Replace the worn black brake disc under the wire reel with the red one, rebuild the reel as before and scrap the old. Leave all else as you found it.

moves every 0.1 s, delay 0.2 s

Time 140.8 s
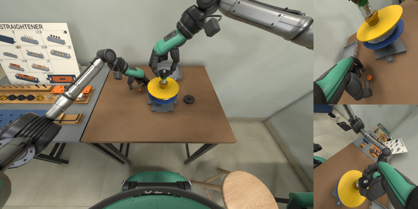C553 R506564338501600500401501512033t514522624i525569625m505569625r490541557l478541552e598525289 L476605357500600500408500461017t517476606i517430608m506456574r490460567l479461559e414573279 E500545

R500500499500551500500
R500501499500551500500
R500500499500552500500i496476491r500502499e487479506
R500500499500552499500
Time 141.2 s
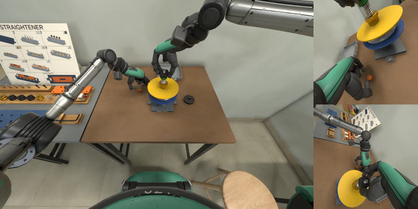C553 R506564338500600500433500574032t513522624i525569625m505569625r490542557l478542551e601517286 L476605357499600500408499461017t517476606i517430608m506456574r490460567l479461559e414573279 E500545

R500500500500552499500e468479515
R500500500500552499500
R500500500500552499500t508544480
R500500500500551498500e454491518
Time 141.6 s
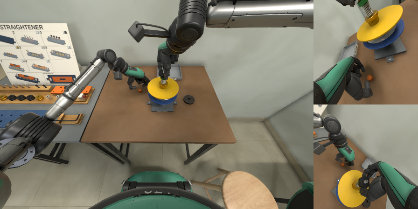C553 R506564338499600500499500600032t513522624i524569625m505569625r490543556l478542551e590509290 L476605357499600500408499461017t517476606i517430608m506456574r490460567l479461559e414573280 E500545

R500500499500545498500
R500500499500536498500
R501500499499522499500e480497505
hold
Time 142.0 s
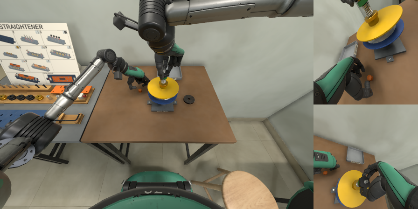C553 R506564338500600501557500582032t512522624i525569625m505569625r490543556l478542551e575507296 L476605357499600500408499461017t517476606i517430608m506456574r490460567l479461559e414573279 E500545

Rt511544480m500478490
hold
R500500499500501500500t509536487i496480494m500482493
Rt502515497i498492498m499493498 L500504500
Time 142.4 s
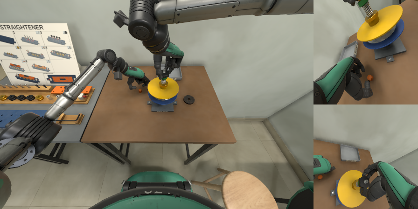C553 R506564338500600500563500578032t513522624i525569625m507569625r490543556l478542551e573506296 L476605357499600500408500461017t517476606i517430608m506456574r490460567l479461559e414573279 E500545

Rt499500500i500501500m499500500 L500508500
R500500500t499499500m499501500 L501512499
Rt500499500i500501500m499501500 L501513499
Rt500499500i500502500m500502500 L501513500
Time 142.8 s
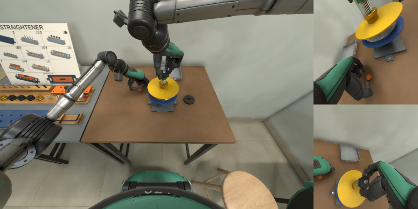C553 R506564338500600500563500577037t512520624i525571625m506571625r490543556l478542551e573506296 L476608357499600500408499461017t517476606i517430608m506456574r490460567l479461559e414574279 E500545

Rt500496499i500505500m500505500r500499501l500500501 L500510500t500498500i500502500
Rt502490499i500511500m500510500r500498504l500499504 L500506500t501495500i501505500
Rt502488500i499514500m500513500r500499503l500499503
Rt502493501i499509500m501509500r500499506l501498505 Li500505500
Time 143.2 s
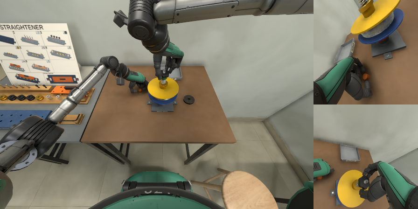C553 R506564338500600500563500577047t513515624i525577625m506577625r490542557l478541552e572506296 L477612357500600500408499461014t517474606i517432608m506456574r490460567l479461559e415576278 E500545

Ri499503500m501503500l500500503 Lt500498500i500505500
Rr500500504l500500503 Li500505500
Rr500500502 Lt500498500i501505500
Rr500500502l501500501 Lt500497500i501505500
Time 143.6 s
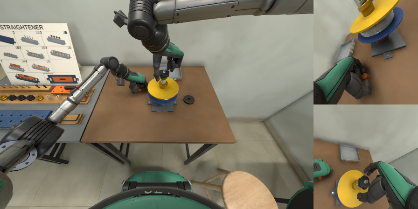C553 R506564338500600500563500577063t514508624i524586625m507585625r490541563l478540557e572506296 L477612358500600500408500461008t518470607i518438608m506457574r490460567l479461559e415576278 E500545

Rl501500501 Lt500500499i500501499r500500499
Rr500499501 Lt500497498i500503498m501500499r500500498l500500499
Rr500499501l500499501 Lt501494497i501505496m501500497r500500497l500500497
Li501506497r500500497
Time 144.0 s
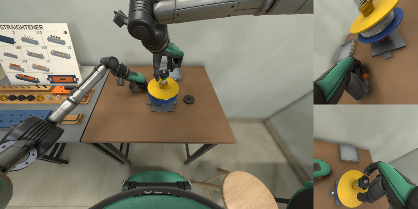C553 R506564338500600500563500577063t514508625i524585625m507585625r490541565l479540559e572506296 L477612358500600500408500461006t517470606i518440608m506456574r490460566l479461559e415576278 E500545

R500499499 Lt501494498i502508497m500500497r500500497l501499497
R500493499 Li501508497m500500497r500500497
R500485500 Lm500500497r500500497l501499498
R501476500500499500500l501500500e500488495 Lm500500497r500500497l500500498
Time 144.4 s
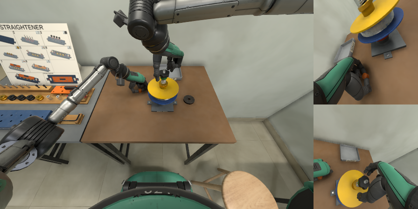C553 R506563338500600500563500577063t514508625i524585625m507585625r490540566l478539559e573506296 L477612358500600500408500461004t518468606i519440608m507456570r490460562l479460555e415576278 E500545

R503471500500497500500e503479490
R507477499500491500500e512482488 Lm500500497r500499497l500500498
R513488499500484500500e524492488
R521499499500475500500e540504486 L500498499m500500497
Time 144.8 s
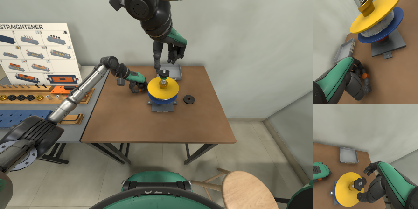C553 R508553338500600500559500581063t515508625i524585625m507585625r490540566l479539559e575500293 L477612358500600500408500461004t518468606i518440608m507456566r490460559l479460553e415576278 E500545

R527501500500467500500e552514482 L500493500m500499498r499499499l500499499
R533502499499459500500 L500488500
R538501498499453501500 L501483500
R540501498500451501500 L501482500m500499499r500499499l500499499
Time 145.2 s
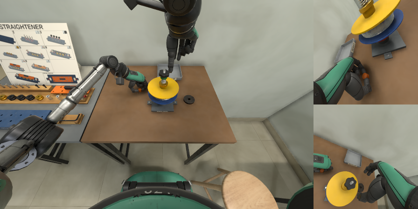C553 R517553338500600499519500598063t515508625i524585625m507585625r490540566l479539559e594504286 L476610357500600500408500461005t518468606i518440608m507456563r490459557l479459551e414575278 E500545

R539501499500451501500 L501483500
R538502499500452500500e537526461 L500489500
R537501500500453501500e525519468 L499495500
R537501500500453501500
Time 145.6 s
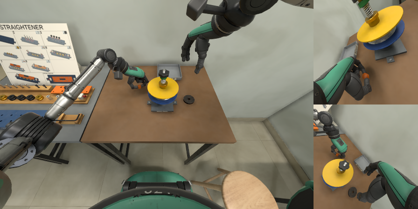C553 R533554337500600499453501588063t515508625i524585625m507585625r490540566l479539559e615517270 L476603358499600500408500461005t518468606i518440608m507455562r490458556l478458551e414573280 E500545

R537501500500453501500
R534501499501457500500
R528501500501464500500
R519501500500474500500
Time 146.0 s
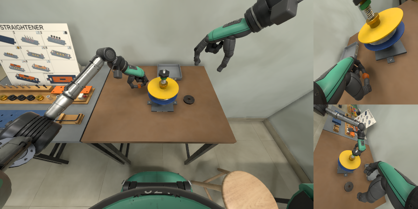C553 R548555337500600500410500543063t515508625i524585625m507585625r490540566l479539559e620523264 L476603358499600500408500461005t518468606i518440608m507455562r490458556l478458551e414573280 E500545

R512500499499483500500
R506499499500490500500
hold
hold
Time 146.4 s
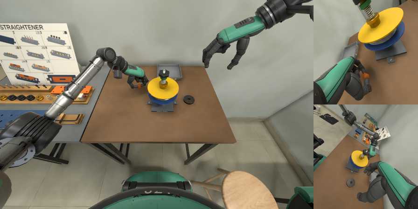C553 R554555337499600500401499517063t515508625i524585625m507585625r490540566l479539559e619524266 L476603358499600500408499461005t518468606i518440608m507455562r490458556l478458551e414573280 E500545

R500500500 L500498500
L500493500
L500484500
L500470500
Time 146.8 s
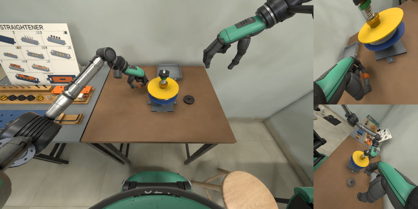C553 R554555337499600500401499516063t515508625i524585625m507585625r490540566l479539559e619524266 L476602358500600500408500461005t518468606i518440608m507455562r490458556l478458551e414573280 E500545

L500457500
L501448500
L501445500
L501444499
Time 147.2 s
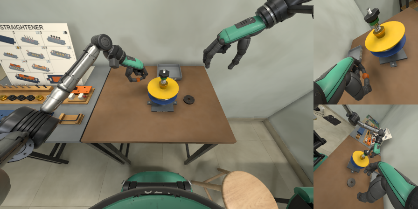C553 R554555337500600500401500516063t515508625i524585625m507585625r490540566l479539559e619524266 L476587358499600500408500461005t518468606i518440608m507455562r490458556l478458551e414568284 E500545

L501446499
L505450497
L510457493
L518470488
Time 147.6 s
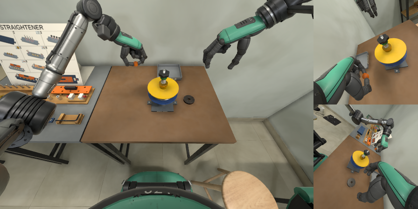C553 R554555337500600500401500516063t515508625i524585625m507585625r490540566l479539559e619524266 L477565357499600500408499461005t518468606i518440608m507455562r490458556l478458551e416559290 E500545

L525482483500499499500
L529492480
L531498480
L531502480t499495497i502508495r500499500
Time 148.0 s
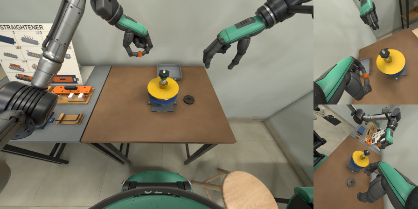C553 R554555337500600500401500516063t515508625i524585625m507585625r490540566l479539559e619524266 L486557351500600500408500460005t518468606i518440608m507455562r490458556l478458551e419556292 E500545

L531503479e509503503
L530503479
L529502480
L524501484
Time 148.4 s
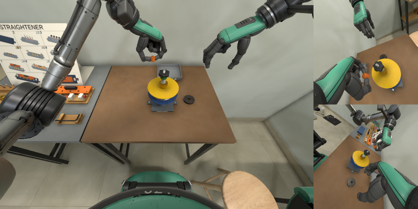C553 R554555337500600500401500516063t515508625i524585625m507585625r490540566l479539559e619524266 L499557343500600500408500460005t518467606i519440608m507455562r490457556l478458550e423557293 E500545

L517501488
L509500494
L503500498
hold
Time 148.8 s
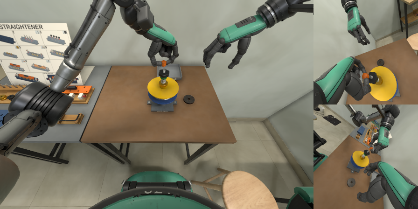C553 R554555337500600500401500516063t515508625i524585625m507585625r490540566l479539559e619524266 L506558338500600500408500460005t517467606i519440608m507455562r490457556l478458550e426558294 E500545

hold
L500504499500501500500
L500508499
L500510499
L499509500
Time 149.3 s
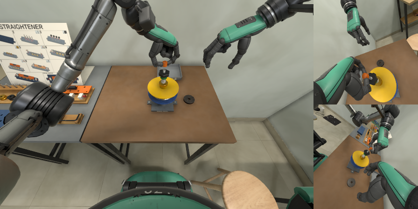C553 R554555337500600500401500516063t515508625i524585625m507585625r490540566l479539559e619524266 L507559338500600500408500461005t517467606i519440608m507455562r490457556l478458550e426559293 E500545

L499508500
L500506500
hold
hold
